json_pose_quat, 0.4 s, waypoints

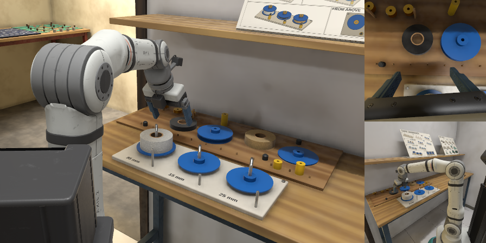R 524 -185 68, 35 -25 -90, -55 -83 2, 103. Base. Camera -397 -123 438, 92 -9 -38, -9 -100 3
{"arm": {"position": [0.524, -0.185, 0.068], "rotation": [0.073, 0.934, -0.279, 0.211], "gripper": 0.103}, "base": [0.000, 0.000, 0.000]}

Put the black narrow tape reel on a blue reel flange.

{"arm": {"position": [0.617, -0.227, 0.046], "rotation": [0.034, 0.965, -0.158, 0.208]}}
